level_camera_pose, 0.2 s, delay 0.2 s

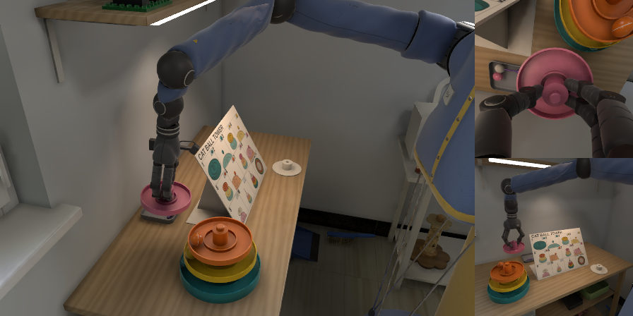R -189 627 905, -9 100 2, -12 1 -99, 31, tips 0 -27 176, 15 26 178, -15 27 178. Camera 827, 1 50 87, 100 -2 0
R453657476491600502488501401031t500500500i500500500m500500500

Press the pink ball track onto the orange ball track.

R473650461496600502481501402017t500519493i500484495m500484495
